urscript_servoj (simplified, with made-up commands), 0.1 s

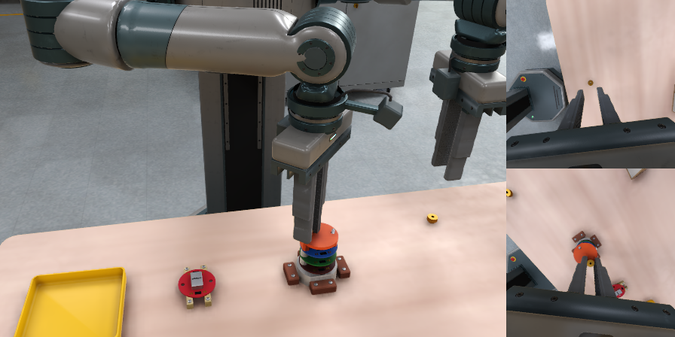R joints 95 7 -90 77 -86 91 -163, 648 47 92, 0 0 -100, 80 -60 0, 16. L joints 99 53 -91 115 -82 94 -23, 542 286 114, 0 0 -100, 99 10 0, 30. Torso joints 593. Camera 1161 -69 532, -83 7 -55, 8 100 0
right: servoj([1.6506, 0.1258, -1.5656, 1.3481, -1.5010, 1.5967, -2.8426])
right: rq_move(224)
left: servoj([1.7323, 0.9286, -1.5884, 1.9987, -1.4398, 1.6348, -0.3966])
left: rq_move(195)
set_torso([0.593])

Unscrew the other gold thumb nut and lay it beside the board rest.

right: servoj([1.6532, 0.1247, -1.5700, 1.3466, -1.4976, 1.5948, -2.6428])
right: rq_move(204)
